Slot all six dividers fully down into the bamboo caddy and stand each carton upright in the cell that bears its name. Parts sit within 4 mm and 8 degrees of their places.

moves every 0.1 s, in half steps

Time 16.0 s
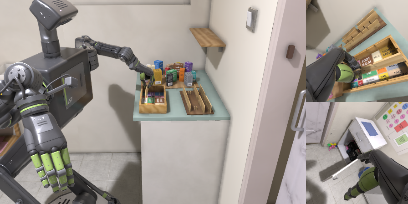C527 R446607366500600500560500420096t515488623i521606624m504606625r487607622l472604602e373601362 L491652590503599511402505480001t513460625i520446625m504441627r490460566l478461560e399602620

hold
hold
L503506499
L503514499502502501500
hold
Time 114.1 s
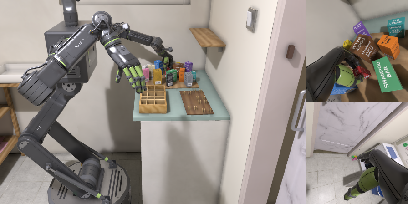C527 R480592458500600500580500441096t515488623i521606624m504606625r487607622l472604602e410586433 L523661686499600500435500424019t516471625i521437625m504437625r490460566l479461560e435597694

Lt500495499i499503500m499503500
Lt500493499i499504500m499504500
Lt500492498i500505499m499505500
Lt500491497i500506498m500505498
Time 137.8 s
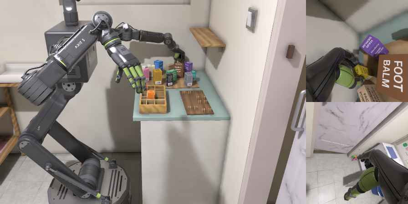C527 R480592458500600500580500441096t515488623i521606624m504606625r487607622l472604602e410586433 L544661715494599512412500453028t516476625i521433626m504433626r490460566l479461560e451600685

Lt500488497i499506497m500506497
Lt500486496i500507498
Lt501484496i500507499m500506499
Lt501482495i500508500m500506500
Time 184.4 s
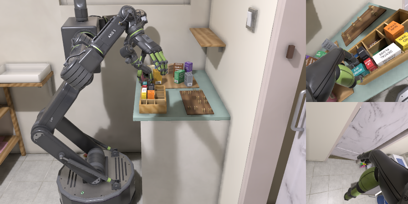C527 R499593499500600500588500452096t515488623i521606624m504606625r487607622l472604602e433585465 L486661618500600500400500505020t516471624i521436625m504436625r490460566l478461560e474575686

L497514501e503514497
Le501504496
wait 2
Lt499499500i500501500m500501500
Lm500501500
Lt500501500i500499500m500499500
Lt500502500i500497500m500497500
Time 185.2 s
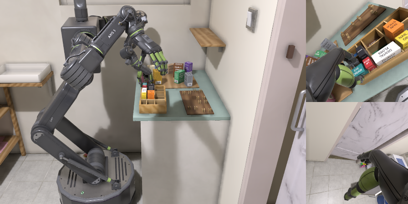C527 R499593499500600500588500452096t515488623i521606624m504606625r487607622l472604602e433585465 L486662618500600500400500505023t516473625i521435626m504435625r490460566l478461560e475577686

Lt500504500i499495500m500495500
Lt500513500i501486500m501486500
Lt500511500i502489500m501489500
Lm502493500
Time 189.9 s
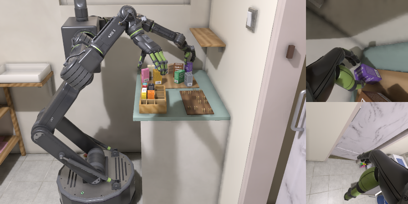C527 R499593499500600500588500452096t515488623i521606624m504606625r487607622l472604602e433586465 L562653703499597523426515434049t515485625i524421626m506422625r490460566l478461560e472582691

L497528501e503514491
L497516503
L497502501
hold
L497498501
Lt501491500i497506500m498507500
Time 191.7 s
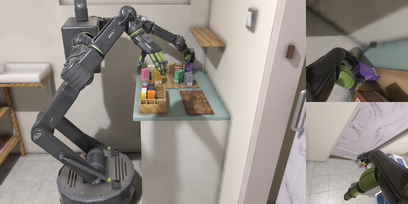C527 R499593499500600500588500452096t515488623i521606624m504606625r487607622l472604602e433586465 L562656703499597523426515434032t517478624i522430625m504431625r490460566l478461560e473584690

L494450487501502492500
L491422476501506485500
L487406464502510482500
L479404451502512482500e469436530
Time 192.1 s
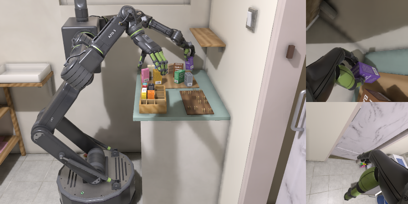C527 R499593499500600500588500452096t515488623i521606624m504606625r487607622l472604602e433586465 L561642698510597524425523438032t517478624i522430625m504430625r490460566l478461560e468575697

L467416440501514484500
L453442427499518491500
L441470417497520501500
L437486411500522506500e488474504
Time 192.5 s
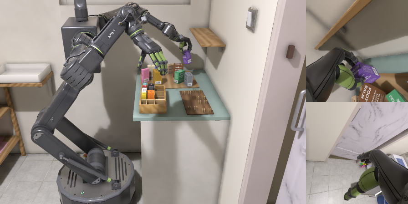C527 R499593499500600500588500452096t515488623i521606624m504606625r487607622l472604602e433586465 L552629682519596522420528447032t517478624i522430625m504430625r490460566l478461560e462565702

L435492411500524506500e492474499
L433494410499524508500
L433494410499522508500
L433494410501522509500
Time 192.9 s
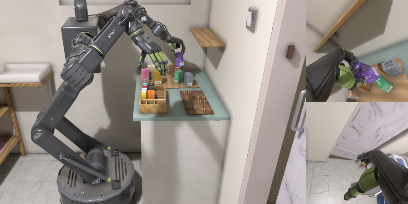C527 R499593499500600500588500452096t515488623i521606624m504606625r487607622l472604602e433586465 L538628663519596519411525462032t517478624i522430625m504430625r490460566l478461560e461560702

L433494410502524507500e510480478
L435494411502524507500e513478473
L433494410501524509500e517482468
L433494410502522507500e520482465
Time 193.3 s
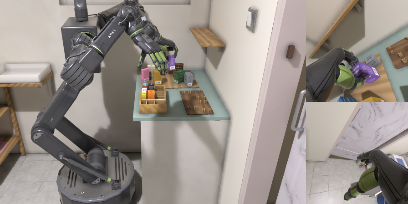C527 R499593499500600500588500452096t515488623i521606624m504606625r487607622l472604602e433586465 L523627643517597517404520479032t517478624i522430625m504430625r490460566l478461560e463556696

L434494413502522507500e523484457
L433496412502524507500e524484453
L431502416502524507500e525488449
L425518428503522505500e526496448
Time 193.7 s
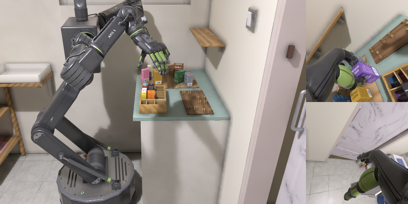C527 R499593499500600500588500452096t515488623i521606624m504606625r487607622l472604602e433585465 L509627624515597516401516496032t517478624i522430625m504430625r490460566l478461560e468553686

L424532445503520505500
L437538473501514503500
L459538497499508502500
L480524508
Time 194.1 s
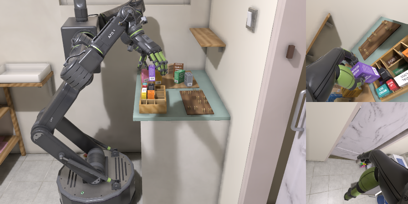C527 R499593498500600500588500452096t515488623i521606624m504606625r487607622l472604602e433585465 L496634616515598516401514507032t517478624i522430625m504430625r490460566l478461560e473556680

hold
hold
hold
L498502499506500502500
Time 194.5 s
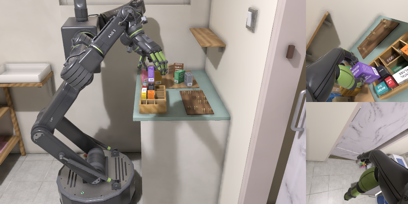C527 R499593499500600500588500452096t515488623i521606624m504606625r487607622l472604602e433585465 L496636617515598516401514507032t517478624i522430625m504430625r490460566l478461560e473557680

L499508502509498503500
L499524502508498503500
L499538502506498502500e518536485
L499540504e516552495
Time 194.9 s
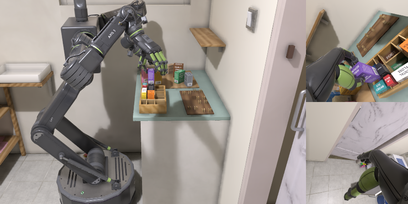C527 R499593498500600500588500452096t515488623i521606624m504606625r487607622l472604602e433585465 L496641617512597522401511506032t517478624i522430625m504430625r490460566l478461560e475561677

L499530504e511542499
L499516504
L497504501
hold
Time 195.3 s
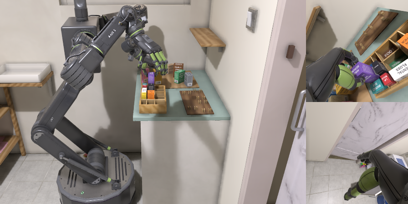C527 R499593499500600500588500452096t515488623i521606624m504606625r487607622l472604602e433585465 L496645618512597522401511506032t517478624i522430625m504430625r490460566l478461560e477566677

hold
L498498499
L498500499
L497510501
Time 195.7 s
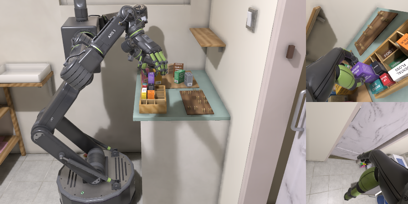C527 R499593499500600500588500452096t515488623i521606624m504606625r487607622l472604602e433585465 L496646617512597522401511506032t517478624i522430625m504430625r490460566l478461560e477566676

L497522501e505534497
L497538503e506556500
L499546504501498498500e508556501
L499540504e506546496
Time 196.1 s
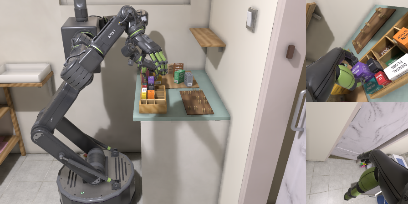C527 R499593499500600500588500452096t515488623i521606624m504606625r487607622l472604602e433585465 L496652617512597522401511506032t517478624i522430625m504430625r490460566l478461560e478576677

L497526501e503536499
L497512501
Li499501501m500499500
hold
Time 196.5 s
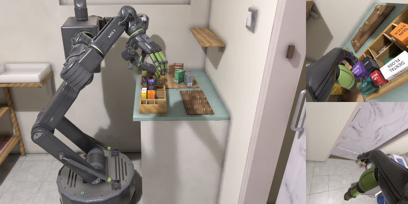C527 R499593499500600500588500452096t515488623i521606624m504606625r487607622l472604602e433585465 L496657617513597523401512506033t516476624i521428625m504429626r490460566l478461560e479580677

Li498504501m500501499
Lt500491498i499507500m500505498
Lt500496499i500504500m500503499
Lt500501500i501500499m500500501
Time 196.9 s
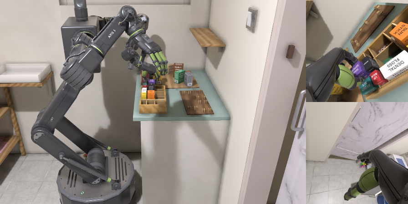C527 R499593499500600500588500452096t515488623i521606624m504606625r487607622l472604602e433585465 L496657617513597522401512506033t516475624i520427627m504427626r490460566l478461560e479580677

Lt500503500i501497499m500497500
Lt500504500i500495499m500495500
Lt500504500
Li500498500m500499500
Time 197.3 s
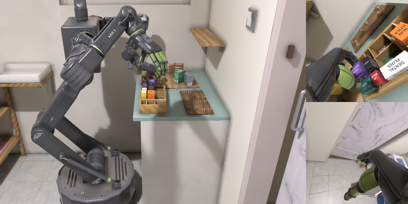C527 R499593499500600500588500452096t515488623i521606624m504606625r487607622l472604602e433585465 L496657617513597522401512506040t516477624i521422626m504422626r490460566l478461560e479580677

Lt500505500
Lt500505501
Lt500506501
hold
L496490501t501506501
L496474501t501507501
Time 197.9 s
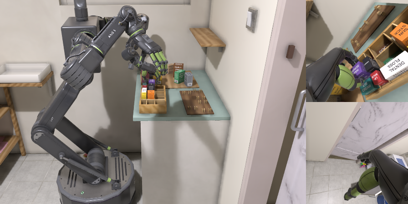C527 R499593499500600500588500452096t515488623i521606624m504606625r487607622l472604602e433585465 L496656617513597523401512506041t516479624i521422626m504423626r490460566l478461560e479580677

L497460501
L499456502t499501500i501501500m501500500
L499468502i502501500m502500500
L499486504i502501500
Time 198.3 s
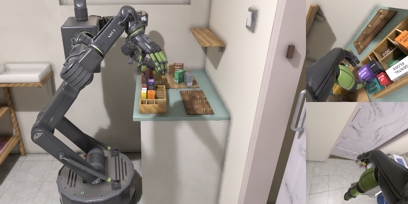C527 R499593499500600500588500452096t515488623i521606624m504606625r487607622l472604602e433585465 L496649617513597522401512506046t516483624i522422626m505423626r490460566l478461560e478575679

Lt499499500
L497498501i501501500
hold
B499496500
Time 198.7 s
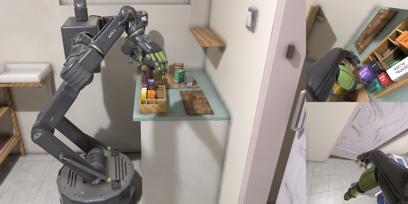C527 R499593499500600500588500452096t515488623i521606624m504606625r487607622l472604602e433585465 L496648617513597522401512506044t515483624i524423626m506423626r490460566l478461560e478575679

B498486500
B495472500
B493461501
B492455501
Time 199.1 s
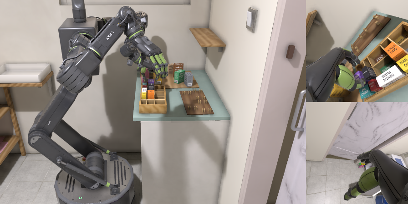C527 R499592489500600499588500452096t515488623i521606624m504606625r487607622l472604602e432586454 L495649608513597522401512506044t515483624i524423626m506423626r490460566l478461560e477575668

B492455500
B493460500
B495470501
B497483501
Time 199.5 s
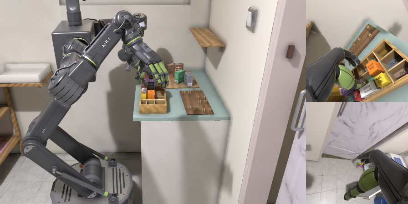C527 R499593469500600501588501452096t515488623i521606624m504606625r487607622l472604602e433585437 L495648588513596523401512505044t515482624i524423626m506423626r490460566l478461560e477575651

hold
hold
hold
hold
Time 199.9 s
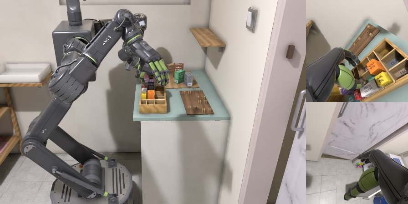C527 R499592471500600500588500452096t515488623i521606624m504606625r487607622l472604602e433585435 L495648589513597522401512505044t515482624i524423626m506423626r490460566l478461560e477575650

hold
hold
hold
hold
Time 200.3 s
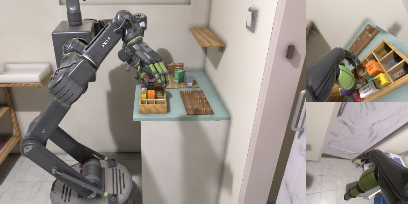C527 R499593469500600500588501452096t515488623i521606624m504606625r487607622l472604602e433585435 L495648588513597523401512505044t515482624i524423626m506423626r490460566l478461560e477575649

L499498523498494499500t500506500i500495500m501495500
R497498501 L502496545497488501500
L503496573495484503500
L507494593495478503500e456488580
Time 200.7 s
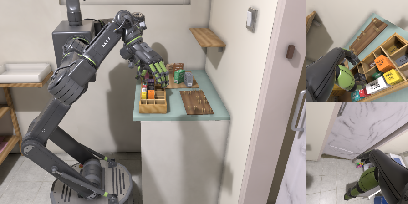C527 R499593469500600500588500452096t515488623i521606624m504606625r487607622l472604602e433585435 L496648599509597521401510495054t515488624i524419626m507418626r490460566l478461560e473575658

L509492604493476502500e444484587
L507492606493476502500e436488584
L509492606494474500500e432494578
L509494606496474501500e426498574
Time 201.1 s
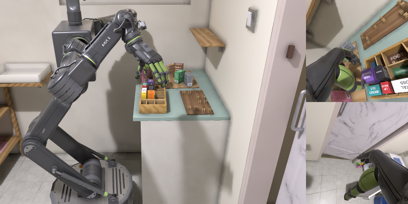C527 R499593470500600500588500452096t515488623i521606624m504606625r487607622l472604602e432585435 L498647622505598518403509476055t515488624i524419626m507418626r490460566l478461560e460573677

L509492604496476501500e426498564
L509492604494476500500e421498560
L509492606494476500500e418500555
L507494606494476500500e421504545
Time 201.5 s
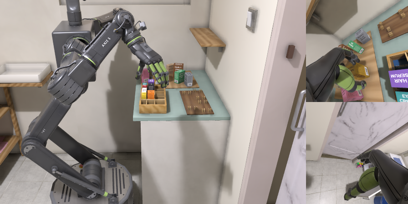C527 R499593469500600500588500452096t515488623i521606624m504606625r487607622l472604602e432586435 L501646645501599514409506459055t515488624i524419626m507418626r490460566l478461560e443573690

L509492606494474500500e429504535
L509492606494474500500e433506530
L509492606494476498500e437508525
L509492606494476498500e442508521
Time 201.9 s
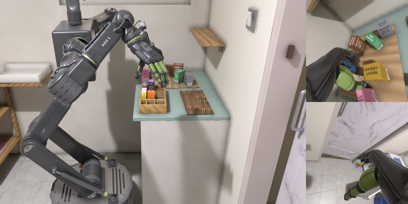C527 R499593470500600500588500452096t515488623i521606624m504606625r487607622l472604602e432585435 L503644665499600509417505444055t515488624i524419626m507418626r490460566l478461560e428574697

L509496604494476498500e456508513
L509496604494474498500e465508509
L511500605494474498500e472508508
L511504599494476498500e486504504
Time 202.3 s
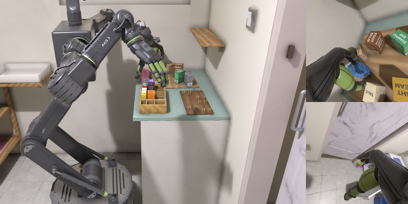C527 R499592470500600500588500452096t515488623i521606624m504606625r487607622l472604602e433585435 L505644687499600504429502430055t515488624i524419626m507418626r490460566l478461560e420576699

L509510579496482499500
L509506556499488497500
L503504528499492497500
R498498499
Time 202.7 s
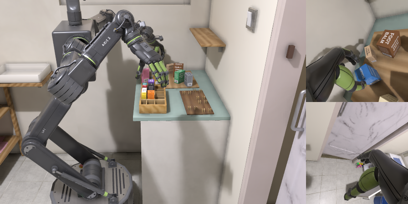C527 R499593470500600500588500452096t515488623i521606624m504606625r487607622l472604602e432586435 L507646700500600501437501422055t515488624i524419626m507418626r490460566l478461560e419577699

hold
hold
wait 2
L501498498
hold
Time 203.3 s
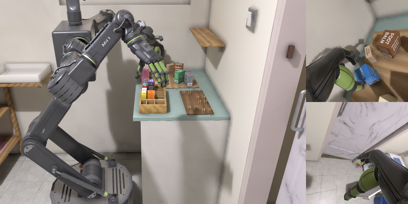C527 R499593470500600500588500452096t515488623i521606624m504606625r487607622l472604602e432585435 L508646700500600502437501423055t515488624i524419626m507418626r490460566l478461560e419577699

hold
hold
L497512495
L496526492502500501500
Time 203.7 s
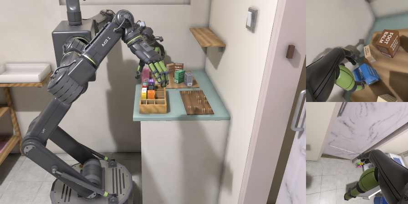C527 R499593470500600500588500452096t515488623i521606624m504606625r487607622l472604602e432585435 L507648699500600502437501422055t515488624i524419626m507418626r490460566l478461560e420577699

L497532495
L498528499
L499518502
hold
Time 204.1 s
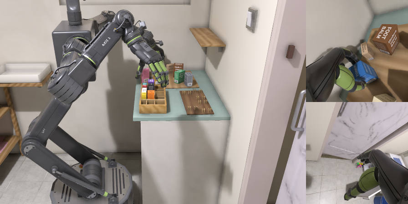C527 R499593470500600500588500452096t515488623i521606624m504606625r487607622l472604602e432585435 L507653699499600502437502423055t515488624i524419626m507418626r490460566l478461560e421578699

hold
hold
Lt501491500i497509500m497509500
L498498499
Lm498507499
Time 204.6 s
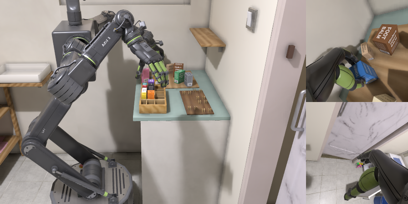C527 R499593470500600500588500452096t515488623i521606624m504606625r487607622l472604602e432585435 L507653699500600502437502423041t516482625i521426626m504425626r490460566l478461560e421578699

hold
Lt500495500i500504499m500504499
Li500505499m501505499
Li500506498m501506499
Lm501506498
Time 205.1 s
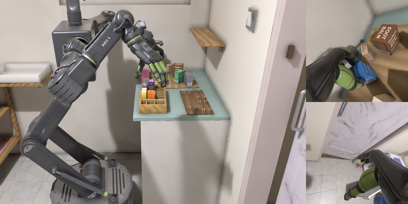C527 R499593470500600500588500452096t515488623i521606624m504606625r487607622l472604602e432585435 L507653699500600502437502423039t516482625i521428625m504428625r490460566l478461560e421578699

hold
Lm499504499
hold
hold
L503478492
